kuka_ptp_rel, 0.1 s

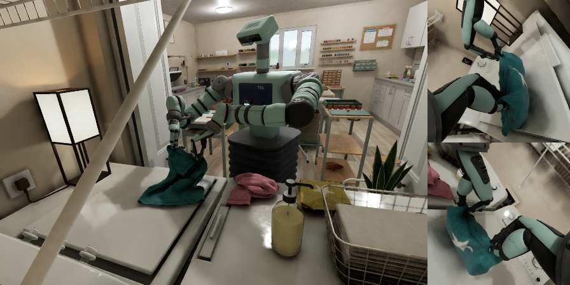R joints 40 37 -23 112 73 -86 29, 509 -111 164, 24 10 -97, 68 69 24, 0, tips 13 29 104, 19 40 105, 4 39 105. L joints 78 35 -77 112 59 -89 92, 472 -14 130, 24 9 -97, -85 51 -16, 0, tips 13 -32 105, 18 -44 106, 2 -42 107. Torso joints 341. Base. Camera 976 555 470, -68 -65 -35, -67 74 -6

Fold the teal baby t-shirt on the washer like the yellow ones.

R: PTP_REL {A1 -0.23, A2 -0.79, A3 0.76, A4 0.02, A5 0.02, A6 -0.92, A7 -0.28}
L: PTP_REL {A1 0.08, A2 -0.01, A3 0.04, A4 0.01, A5 0.10, A6 -0.08, A7 0.02}
